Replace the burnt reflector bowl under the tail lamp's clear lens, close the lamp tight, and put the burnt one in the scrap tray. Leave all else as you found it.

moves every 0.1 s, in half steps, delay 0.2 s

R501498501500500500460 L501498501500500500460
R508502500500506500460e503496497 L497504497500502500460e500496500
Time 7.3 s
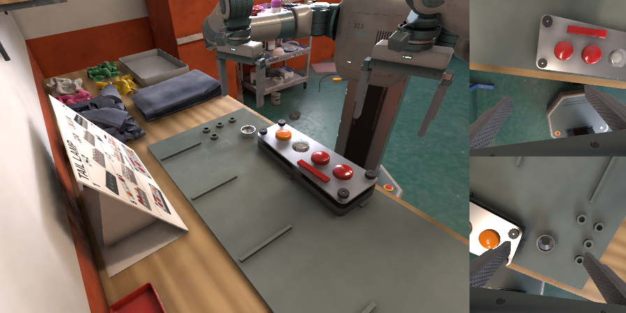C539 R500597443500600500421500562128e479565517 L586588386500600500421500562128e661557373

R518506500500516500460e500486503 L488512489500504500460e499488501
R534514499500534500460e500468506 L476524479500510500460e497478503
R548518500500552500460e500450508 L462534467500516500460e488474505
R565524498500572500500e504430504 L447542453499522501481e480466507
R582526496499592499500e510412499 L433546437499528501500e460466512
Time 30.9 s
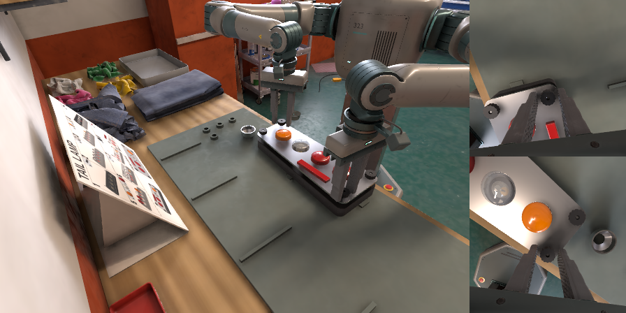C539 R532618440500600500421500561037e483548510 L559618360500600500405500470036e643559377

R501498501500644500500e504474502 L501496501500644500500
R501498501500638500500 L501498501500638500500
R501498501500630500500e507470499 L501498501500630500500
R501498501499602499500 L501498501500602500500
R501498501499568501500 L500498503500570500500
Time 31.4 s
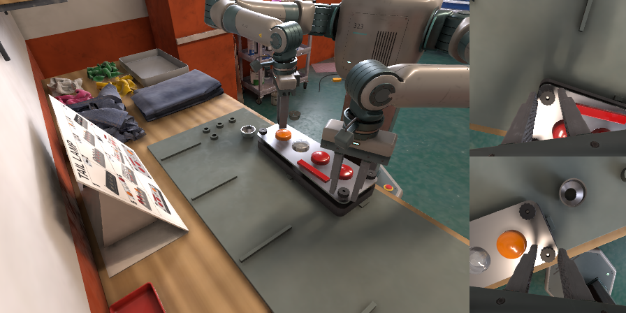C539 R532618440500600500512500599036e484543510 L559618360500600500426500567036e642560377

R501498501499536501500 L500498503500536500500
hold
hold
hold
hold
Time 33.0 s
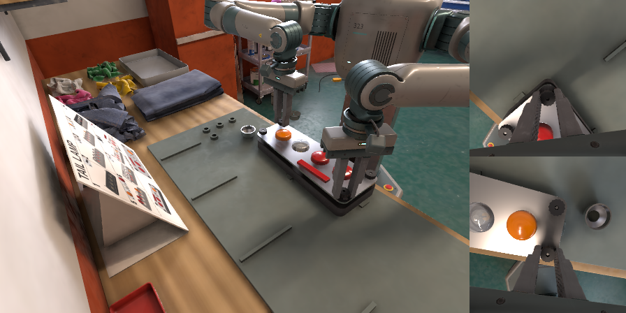C539 R532618441500600500423500564024e483547510 L559618360500600500404500474024e643559377

R503498500500356500500 L503496503501356501500
R503498500500356500500 L503496503500356500500
R503498500501356501500e502514490 L503496503500356500500
R503498500500356500500 L501498504500356500500
R503498500500356500500 L501496504500356500500
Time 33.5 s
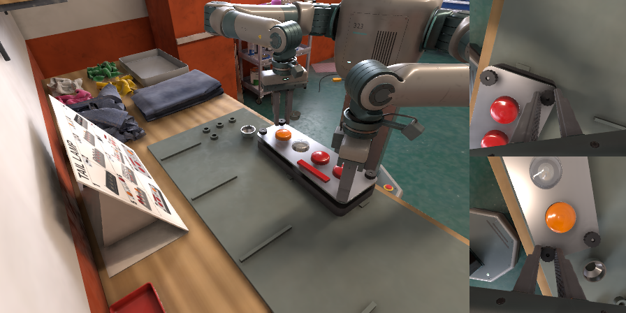C539 R532618441500600500407500464024e483551510 L559618360500600500476500403024e643558377

R503498500500356500500e500514494 L501496504500354500500
R503498500499354501500 L501496504500354500500
R503498500499354501500 L501496504500356500500
R503498500500356500500 L503496503500356500500e494496503
R503498500500356500500 L503498503500356500500
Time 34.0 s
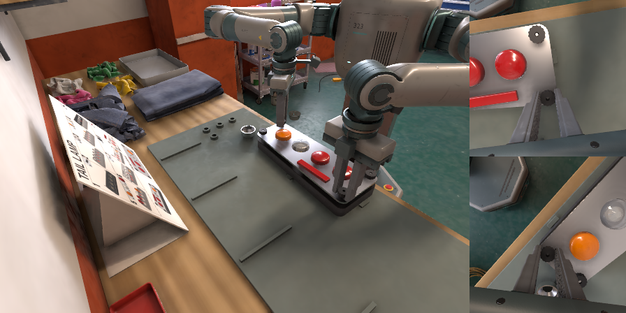C539 R532618440500600500487500401024e483553509 L559618360500600500574500433024e642558377

R503498500499356499500e500512497 L503498503500356500500
R503498500500356500500 L503496503500356500500
R503498500500356500500 L503496503500356500500
R501498501500356500500 L503496503500356500500
R501498501500362500500e500514497 L503496503500362500500
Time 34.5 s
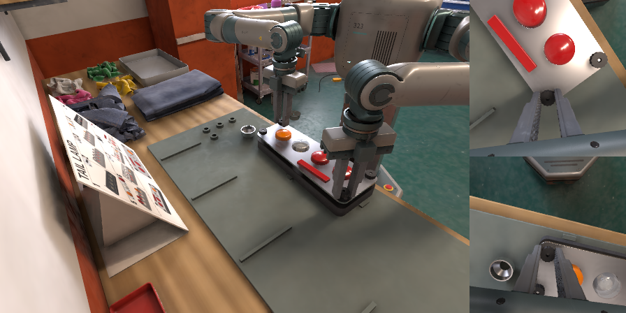C539 R532618440499600500581501441024e482556509 L559618360500600500595500532024e643557377

R501498501500372500500 L503498503500372500500
R501498501500400500500 L503498503500400500500e491496502
R501498501500434500500 L503496503500434500500
R501498501500466500500 L503498503500466500500
hold
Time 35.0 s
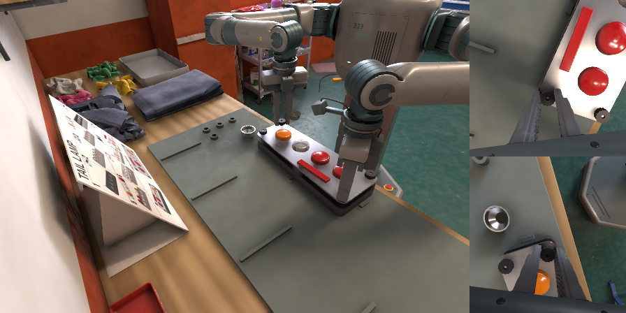C539 R532618440500600500596500528024e482558509 L559618360500600500532500595024e643556377

hold
hold
hold
R501498501500516500515 L503498503500518500514
R501498501500538500512 L503498503500540500512
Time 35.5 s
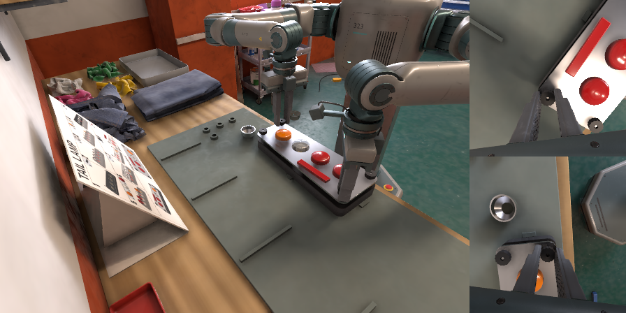C539 R532618440500600500593500537024e482558509 L559618360500600500523500597024e643556377

R501498501500576500500e500494500 L503498503500578500500
R501498501500608500500 L501498501499608501500
R501498501500630500500 L500498500499630501500
R501498501500640500500e501492499 L501498501500640500500
R501498501499644501500 L501496501500644500500
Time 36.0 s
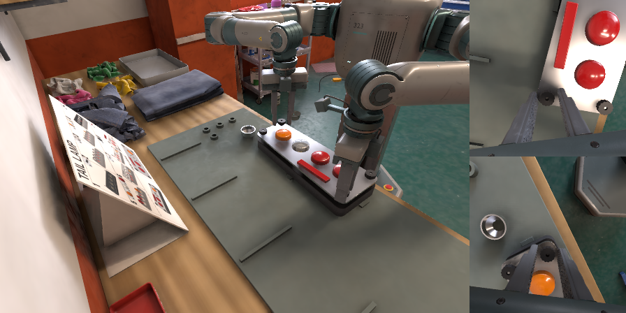C539 R532618440500600500598500481036e482557509 L559618360500600500572500570036e643557377

R501498501499644501500e503486497 L501496501500644500500
R501498501500644500500 L501498501499644501500
R501498501500644500500 L501498501499644501500
R501498501500644500500e503488497 L501498501500644500500
R501498501500644500500 L501498501500644500500
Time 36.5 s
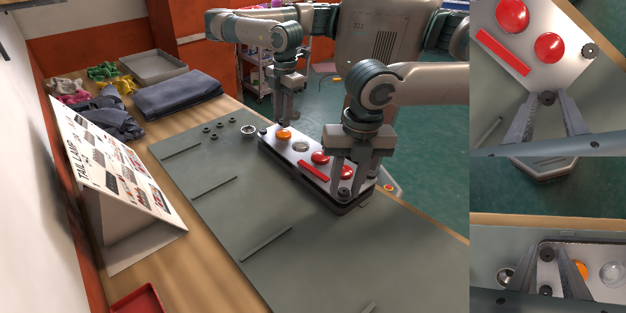C539 R532618440500600500531500405036e483554509 L559618360500600500596500471036e643558377

R501498501500644500500 L501498501500644500500
R503498503500644500500e500488503 L501498501500644500500
R501498501500644500500 L501498501500644500500
R501498501500644500500 L500498503500644500500
R501498501500644500500e501484501 L500498503500644500500
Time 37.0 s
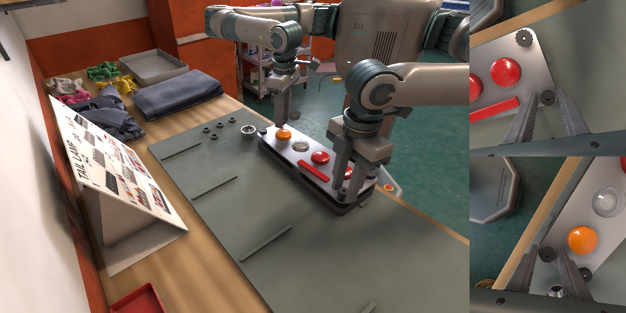C539 R532618440500600500432500427036e483551509 L559618360500600500521500402036e642558377

R501500501500644500500 L501498501500644500500
R501498501500644500500 L501498501500644500500
R503498503500644500500 L503498503500644500500
R501498501500644500500e503484500 L503498503500644500500
R501498501500644500500 L501498501500644500500
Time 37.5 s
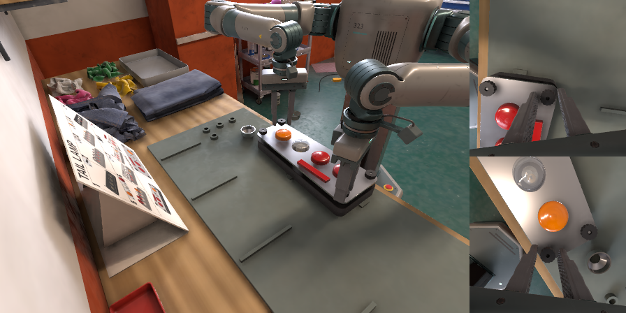C539 R532618440500600500403500525036e483548510 L559618360500600500424500435036e642559377

R501498501500644500500 L501498501500644500500
R501498501500644500500e503486500 L501498501500644500500
R501498501500644500500 L501498501500644500500
R501498501500638500500 L501498501500638500500
R501498501497628500500e504482502 L501498501500628500500
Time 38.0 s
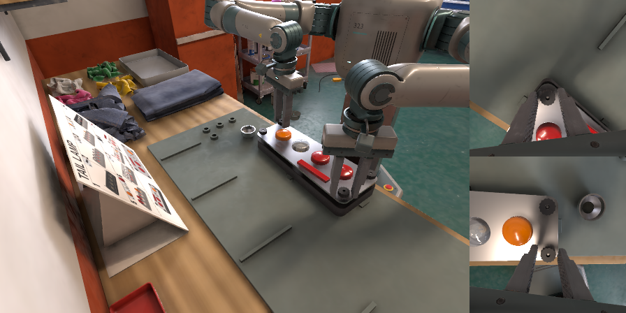C539 R532618440500600500475500597036e484544510 L559618360500600500406500535036e642559377

R501498501497598500500 L501498501500598500500
R500498503500566500500 L501498501499566501500
R501498501500534500500 L501496501499534501500
R501498501
R501498501500504500500 L501498501500504500500
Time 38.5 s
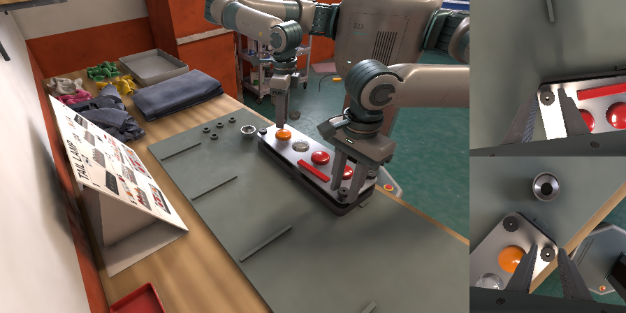C539 R532618440500600500541500591036e484541511 L559618360500600500449500586036e643560377

hold
hold
R501498501500482500464 L501498501500482500464
R501498501500460500500 L501498501500460500500
R501498501500424500500 L501498501500424500500
R501498501500392500500e497516497 L500498503500392500500e494494503
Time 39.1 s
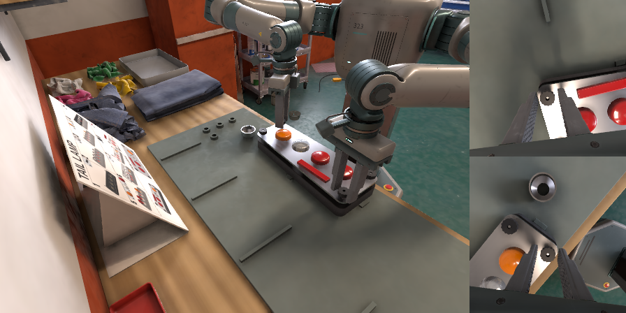C539 R532618440500600500538500593025e484542510 L559618360500600500446500584025e642560377

R501498501500370500500 L500498503500370500500
R501498501500360500500 L501498501500360500500
R501498501500358500500 L503498503500358500500
R501498501500356500500e499520493 L503498503500356500500
R501498501500356500500 L503498503500356500500
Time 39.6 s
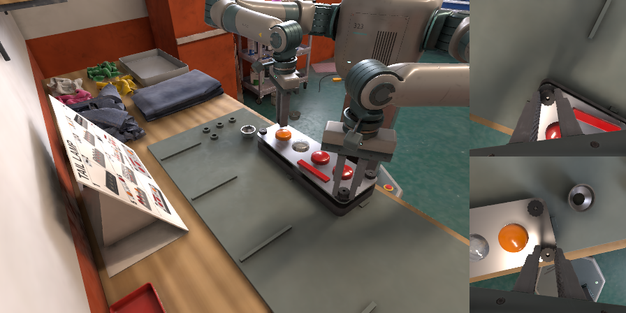C539 R532618441500600500456500590024e484546510 L559618360500600500401500516024e643559377

R501498501500356500500 L503498503500356500500
R501498501500356500500e499516496 L503498503500356500500
R501498501500356500500 L503498503500356500500
R503498500500356500500 L503498503500356500500
R503498500500356500500 L503498503500356500500
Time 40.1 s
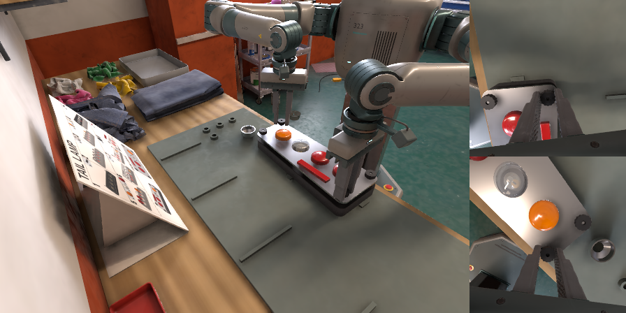C539 R532618441500600500400500505024e483549510 L559618360500600500438500421024e642558377

R503498500500356500500e499516496 L503498503500356500500
R503498500500354500500 L503498503500354500500
R503498500500354500500 L501498504500354500500
R503498500500356500500 L501498504500356500500
R503498500500356500500e499514499 L501498504500356500500
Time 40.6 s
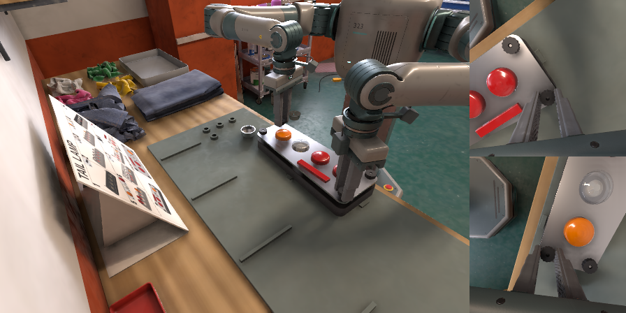C539 R532618441500600500447500415024e483552509 L559618360500600500540500408024e642558377

R501498501500356500500 L501498501499356501500
R501498501500356500500 L501498501500356500500e497496503
R501498501500356500500 L501498501500356500500
R501500501500356500500 L501498501500356500500
R501500501500356500500e500514497 L501498501500356500500
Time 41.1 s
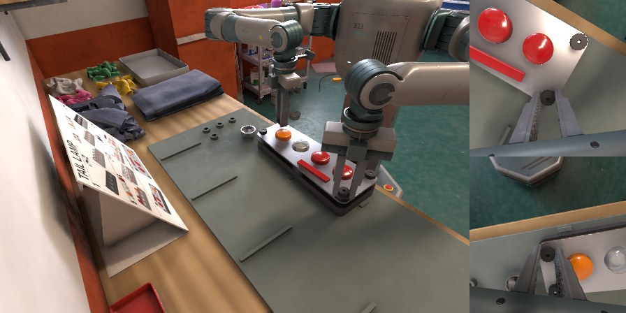C539 R532618440500600500549500413024e482555509 L559618360500600500600500490024e642557377

R501498501500356500500 L501496501500356500500
R501498501500362500500 L501496501500362500500
R501498501500372500500 L501496501500372500500
R501498501500402500500 L501498504500402500500
R501498501500434500500e499502501 L503498503500434500500
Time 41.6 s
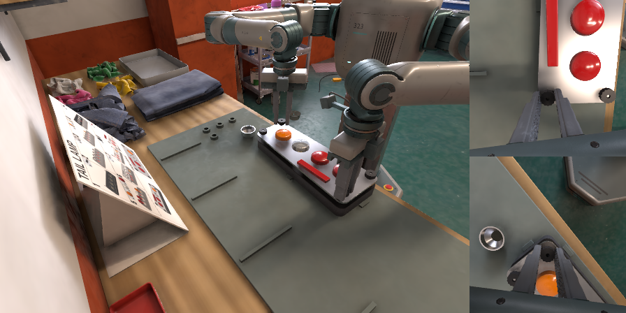C539 R532618440500600500600500499024e482558509 L559618360500600500558500581024e642557377

R501490501500466500500 L501490501500466500500
R503482503 L501482501
R501480501 L500480503
R501486501 L501486504
R501492501 L503492503
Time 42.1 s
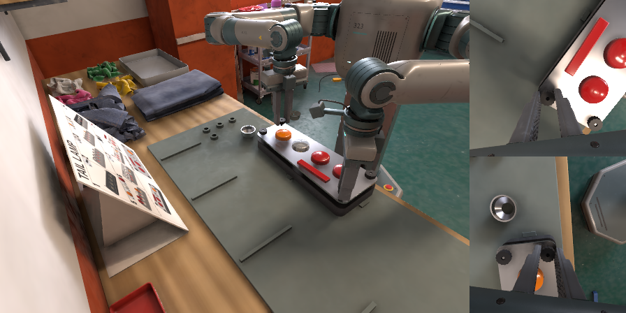C539 R532616440500600500593500537024e482557509 L559616360500600500523500597024e642555377

hold
hold
hold
R501490501 L501488501
R500480503500506500500 L503480500500506500500
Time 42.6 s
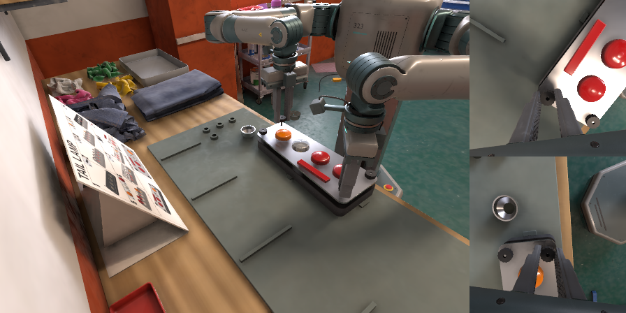C539 R532615440500600500593500537024e482556509 L559615360500600500523500597024e642555377

R494474511500542500500 L507472493500542500500
R486474520500584500500 L515472484499584501500
R474482531500614500500 L526482469499614501500
R467492541500622500500e482486551 L535492458499622501500
R462508548500624500500 L539510451500624500500
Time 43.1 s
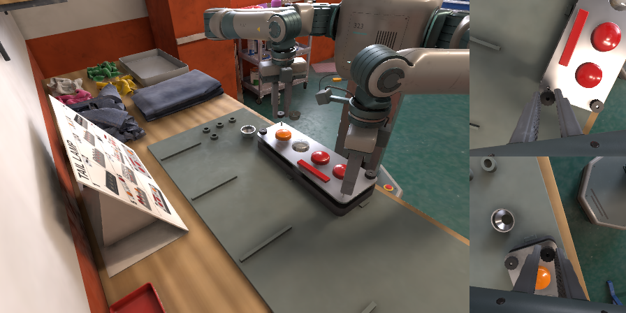C539 R530611443500600500600500499024e481554512 L561611358500600500558500581024e644553377

R461526549500624500500 L542526448499624499500
R464540546500626500500 L538540452499626499500
R470552538500628500500e486520542 L532550461497628500500
R479556527500632500500e490520531 L523556471500632500500
R489552518500636500500 L514554485500636500500
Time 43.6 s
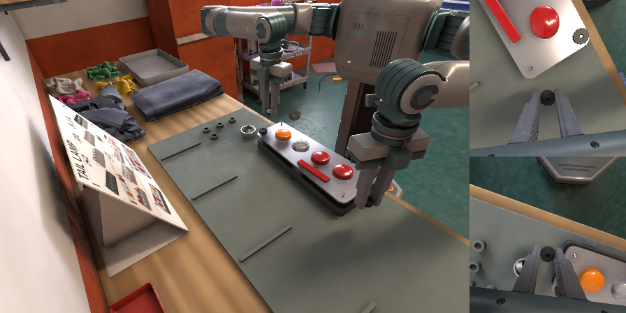C539 R521617452500600500559500419024e477555524 L569617347500600500600500502024e649557375

R495548510500624500500 L509550492500624500500
R500550506500584500500 L504550499499584501500
R501548501 L503548500499542501500
R501538501 L503538503
R501524501 L501522501
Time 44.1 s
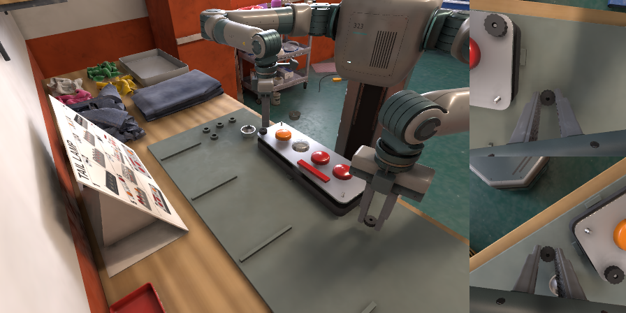C539 R520629454500600500488500401024e476560527 L571628345500600500574500433024e651564375

R501512501 L501510501
L501506501
R501500501
hold
hold
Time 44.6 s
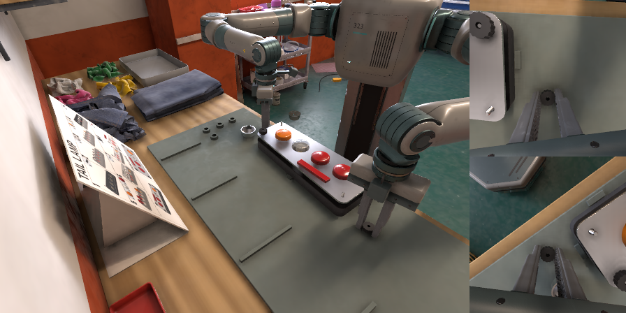C539 R520632454500600500486500401024e476562527 L571632345500600499573500432024e651566375

R501500501500502500516 L501500501500502500516
hold
L501498501
hold
R501494501 L503494503
R501488501 L501486501
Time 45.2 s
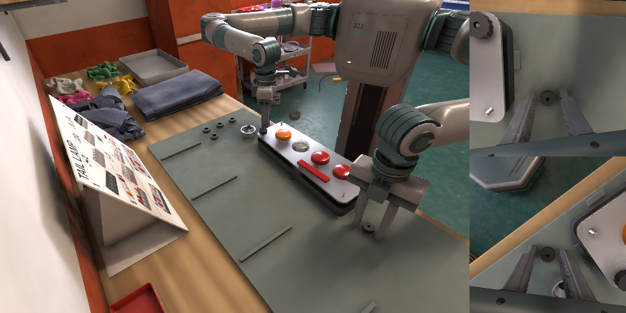C539 R520632454500600500486500401040e476562527 L571632345500600499573500431040e651566375

R501478501 L501476501
R501466501 L501466501
R501460501500512500500 L503460503500512500500
R500462500500550500500e501476499 L501460504500552500500
R501464499500592500500e501474499 L501460504500592500500
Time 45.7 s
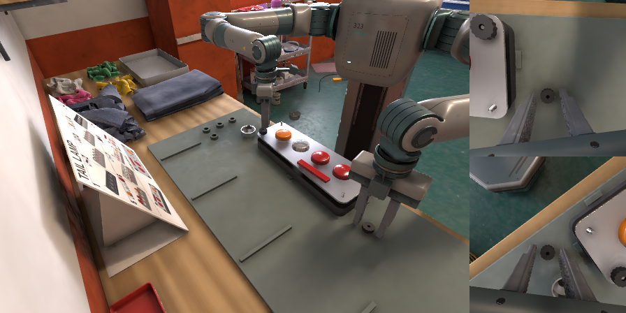C539 R520628454500600500485500401040e476560527 L571628345500600499573500431040e651563375

R500464497500618500500e505470493 L502460509501620499500
R500462494500630500500e506472489 L505458514501630499500
R499458487500634500500e508468485 L507454523500636500500
R498456480500638500500e510468481 L512452532500638500500
R497454470500640500500e511468474 L516454545500640500500
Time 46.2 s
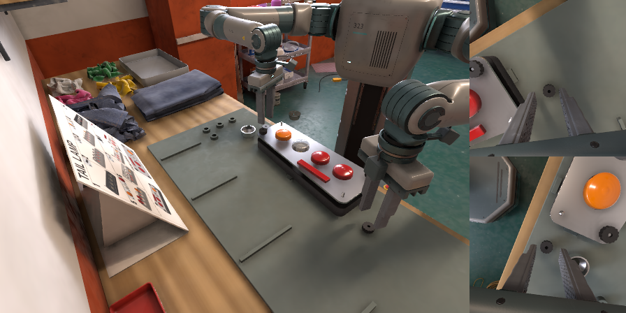C539 R519621453500600500424500435041e477553526 L571620347500600500509500400040e652559375

R496456460500642500500e515468465 L518460553500642500500
R494462452500642500500e518466460 L521466562500644500500
R493470444500642500500e519470456 L522474566501644499500
R492478443500642500500e521474454 L523480568501642499500
R492484443499642501500e521478454 L522486566501642499500
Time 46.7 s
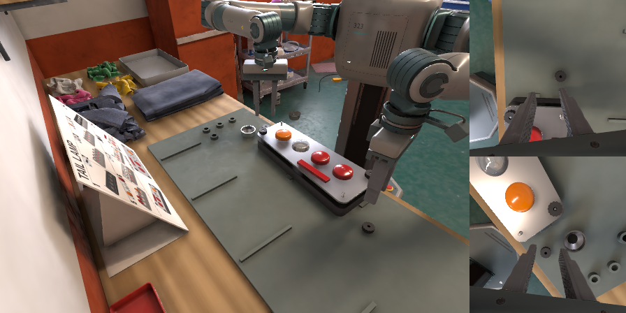C539 R518612445500600500406500533041e480545520 L574612357499600499418499443040e658556374

R493492447499642501500e519482459 L522494564501642499500
R493498453499640501500e519484461 L520500558501640499500
R494506460499638501500e516490467 L519506551500638500500
R496510466499634501500e514492471 L515510543500636500500
R497514476497632500500e511494479 L511514533499634499500
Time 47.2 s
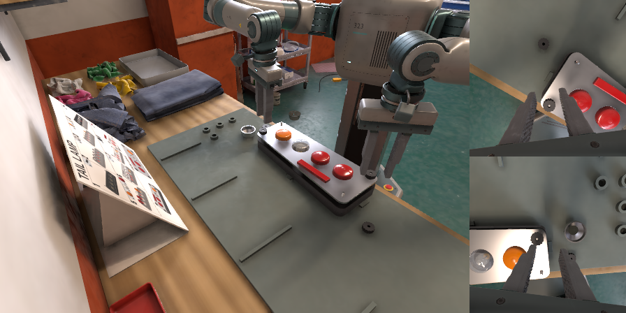C539 R517610434500600501482499598041e484541511 L578610370500600500410500543040e663557373

R498520483497618500500 L507520523500620497500
R499528493497580500500 L504528513501580499500
R499534499500540500500 L501534507
R501532501 L500532503500512500500
R501524501 L501524501
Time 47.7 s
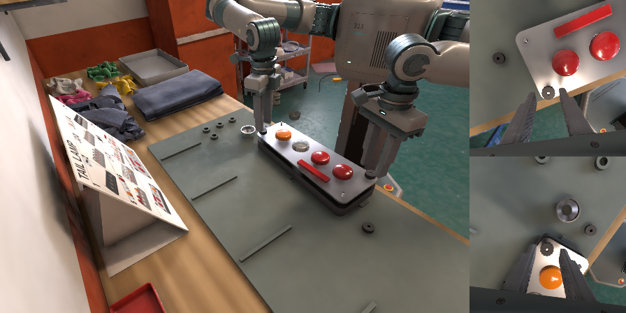C539 R516614429500600500559500580040e486541508 L580614375500600500471500596040e664561373

R501514501 L501514501
L501508501
R501502501
hold
hold
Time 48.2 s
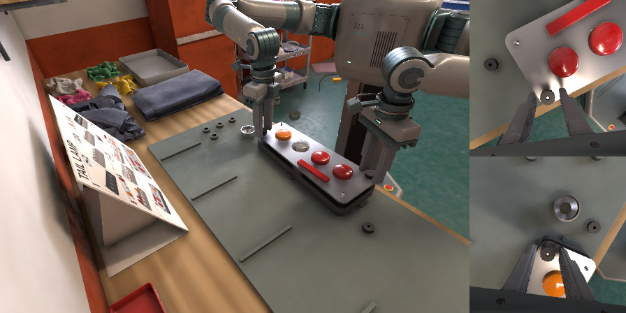C539 R516619429500600500562500579040e485543508 L580619375500600500473500596040e664563373

hold
R500498503500482500460 L503498503500482500460e500494500
R500498503500460500500 L501498504500460500500
R500498503500424500500 L501498501500424500500
R500498503500392500500 L500498503500392500500
